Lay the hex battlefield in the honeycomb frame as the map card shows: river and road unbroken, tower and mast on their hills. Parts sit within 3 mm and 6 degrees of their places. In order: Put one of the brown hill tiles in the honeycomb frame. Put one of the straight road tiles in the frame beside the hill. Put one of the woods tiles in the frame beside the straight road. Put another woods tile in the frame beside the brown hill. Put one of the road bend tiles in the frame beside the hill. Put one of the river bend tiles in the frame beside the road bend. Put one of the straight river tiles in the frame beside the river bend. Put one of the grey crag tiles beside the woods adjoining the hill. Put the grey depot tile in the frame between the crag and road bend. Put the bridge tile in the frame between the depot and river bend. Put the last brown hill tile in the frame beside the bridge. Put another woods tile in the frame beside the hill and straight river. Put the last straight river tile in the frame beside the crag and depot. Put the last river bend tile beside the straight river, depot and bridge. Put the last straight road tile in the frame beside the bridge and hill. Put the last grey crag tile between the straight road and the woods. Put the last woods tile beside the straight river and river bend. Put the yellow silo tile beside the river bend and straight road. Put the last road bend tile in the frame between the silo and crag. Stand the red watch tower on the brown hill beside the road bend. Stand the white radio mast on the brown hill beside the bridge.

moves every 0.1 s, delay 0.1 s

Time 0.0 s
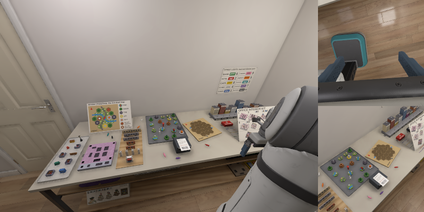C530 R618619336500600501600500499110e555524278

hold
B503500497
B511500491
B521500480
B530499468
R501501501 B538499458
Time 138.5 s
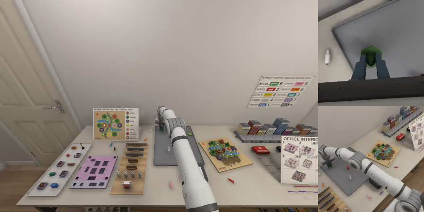C530 R509674448503599511595501470018e524583353

R557484470499503500500
R560494469499504500500
R561498468499505500500
R561499467500505500500
R561500468500505499500
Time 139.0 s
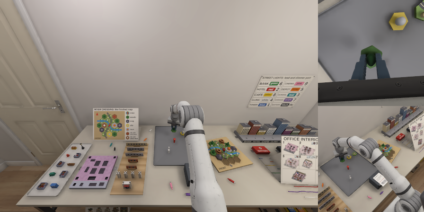C530 R539667432503599510593501463018e539563344

R560500468500505499500
R560499468499505500500
R561499468499505500500
R561500468500506500500
R560500469500506499500
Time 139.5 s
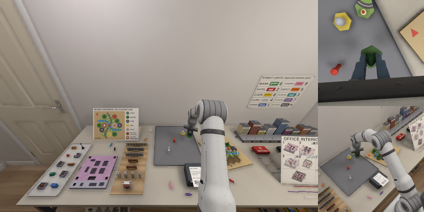C530 R571668416504599510589501455018e555555335

R560499468499505499500
R561499468499505500500
R561500468500505500500
R561500468500505499500
R560500468500505499500
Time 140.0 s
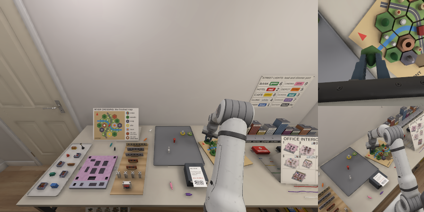C530 R600668401505599509585501447018e568553328

R560501468500504500500
R560502469500504500500
R559506469500504499500
R556510470499503499500
R546516475499502500500
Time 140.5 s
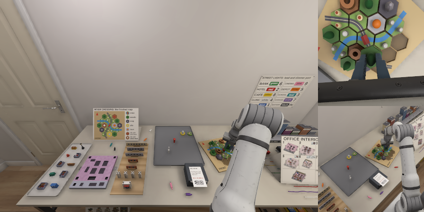C530 R635669383506599509580501440018e587556319

R534517482500502500500
R518512491
R506504497
hold
hold
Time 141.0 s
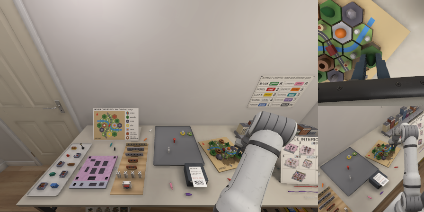C530 R647675376506599509579501438018e593560318

R500509500
R499518500
R500521500
R500515500
R500510500
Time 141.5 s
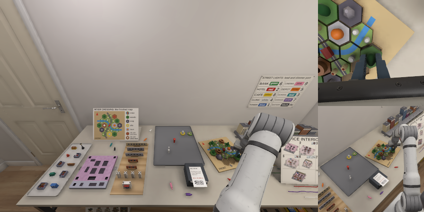C530 R647682376506599509579500438018e595564320

R500507500
R500505500
R500502500500500499510
R500501500500500499509
hold
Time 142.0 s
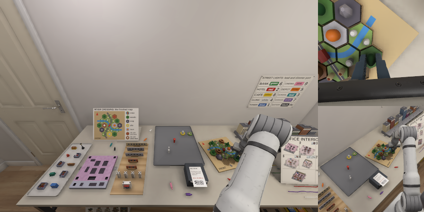C530 R647685376507599509579500438018e595565321

hold
hold
hold
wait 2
R500485500
R498471501500500500505
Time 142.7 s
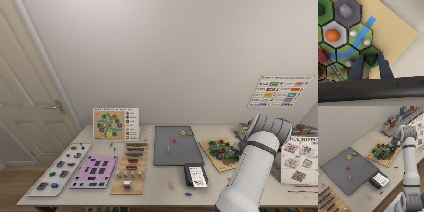C530 R647684376507599509579500438027e595564320

R490464507
R479468515500499501500
R468478525499499501500
R461488530499499501500
R458496532499499501500
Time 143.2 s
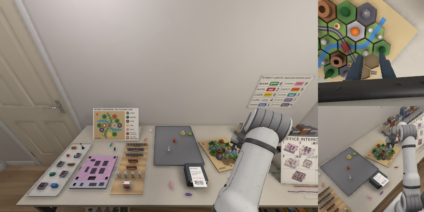C530 R637670384506599508579500439032e585557322

R458499532499499501500
R458500532499499501500
R458500533499498501500
R458500533499498501500
R458500532499499501500
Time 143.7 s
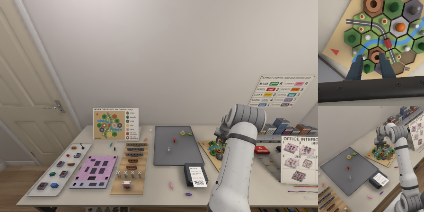C530 R615669401505600506581500441032e574559331

R458500532499499502500
R458499532499498502500
R457500532499498501500
R457500532499498501500
R458501532499498501500
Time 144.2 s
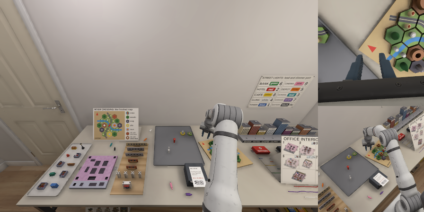C530 R592669418503600504582500443032e564565340

R459501533499499501500
R458503532499499501500
R458505532499499501500
R459509531499499501500
R460513530500499501500
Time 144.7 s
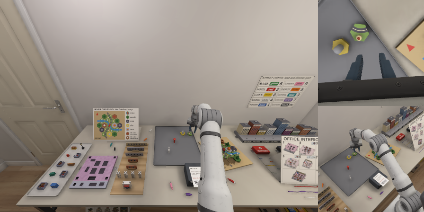C530 R570671435501600501584500445032e553578351

R467518525500499501500
R475519519
R487513510
hold
hold
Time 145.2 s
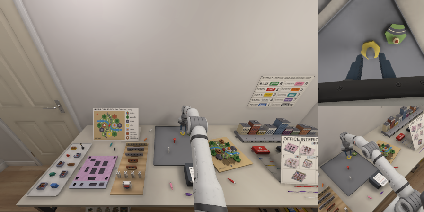C530 R557678444500600501584500446032e548590356

hold
R500509500
R500517500
R500518500
R500513500
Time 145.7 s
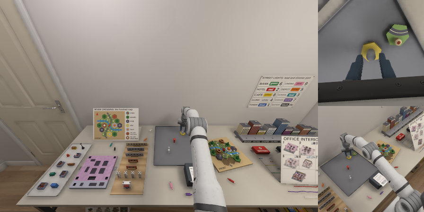C530 R557683445500600501584501446032e548593357

R500508500
R501507500
R501505500
R500503499
hold
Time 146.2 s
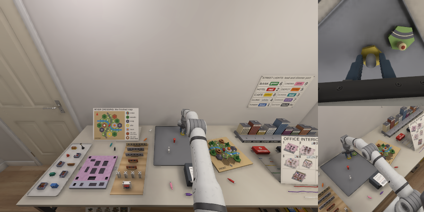C530 R557687445500600501584501446032e548595358

hold
hold
R500499500500500500468
hold
hold
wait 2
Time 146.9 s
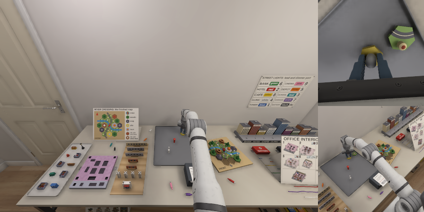C530 R557687445500600501584501446019e548595358

hold
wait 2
R502486498
R505472496
R513463488
R522465479500499500500
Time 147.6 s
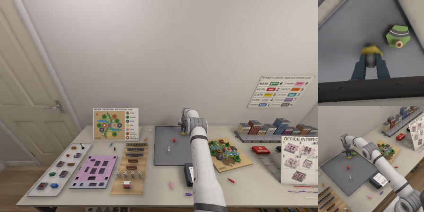C530 R558679443500600501584501446018e549587355

R531473471
R536483466499499500500
R539492465499498500500
R539497465
R539499464500499500500
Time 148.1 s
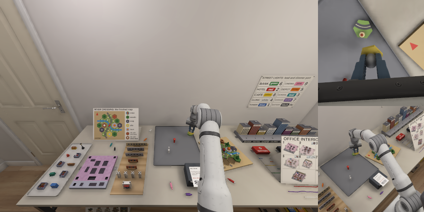C530 R576670427500600501586501448018e558569344

R539499463500499500500
R540499463499498500500
R539500464
R539500464500499499500
R539499464500499499500
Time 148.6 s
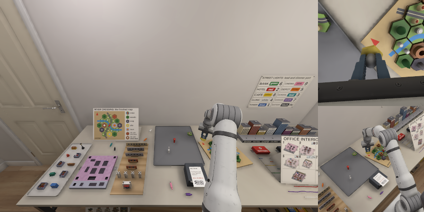C530 R596670408500600501587501450018e569560334

R539499464500498500500
R540500464
R540501464499499500500
R539500464
R538501464500499499500
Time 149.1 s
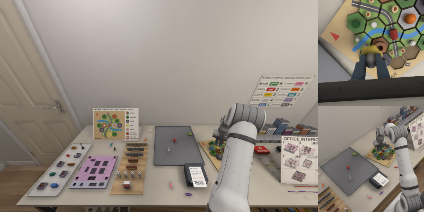C530 R618670390500600501588501452018e579556325

R538502465
R534502469500499500500
R527503475
R515502485
hold
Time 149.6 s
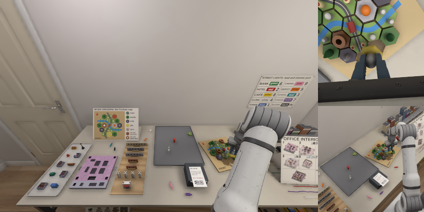C530 R635671374500600501589501454018e587555318

R500500500
hold
R500502500
R500513500
R500525500
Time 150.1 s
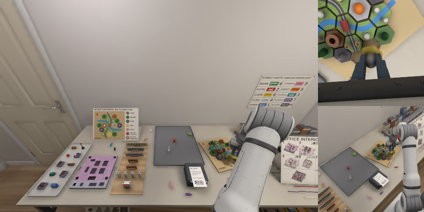C530 R635672374500600501589500454018e588556319

R500529500
R500524500
R500516500
R500511500
R500506500
